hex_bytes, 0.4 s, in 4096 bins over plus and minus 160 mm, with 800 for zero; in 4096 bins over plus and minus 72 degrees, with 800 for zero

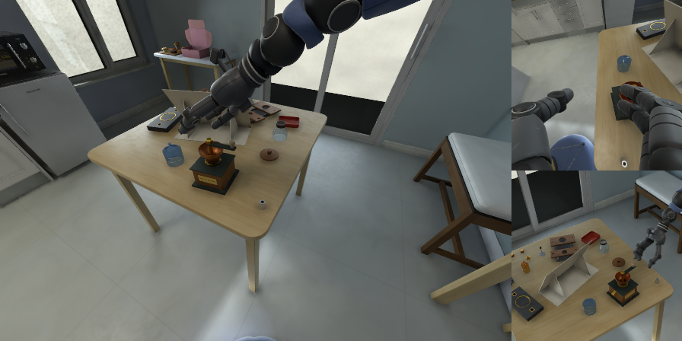R -139 240 443, -70 69 19, 46 24 85, 79, tips 0 -52 176, 15 50 178, -15 50 178. Base. Camera 555, 0 67 74, 100 0 0

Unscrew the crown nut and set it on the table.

76FAD483E66976B8D378C800800800800800800800800800800800800
